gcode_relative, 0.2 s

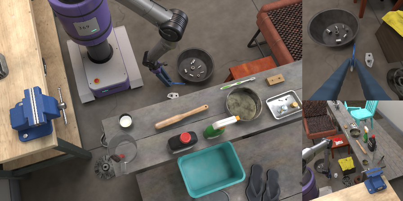R 319 453 49, 12 35 -93, 95 -31 0, 6. Camera 1000 100 1793, -31 9 -95, 30 95 -1

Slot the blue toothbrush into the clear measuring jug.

G91 G1 X8.1 Y-7.4 Z23.3 A-1.0 B0.3 C0.0 S4.0
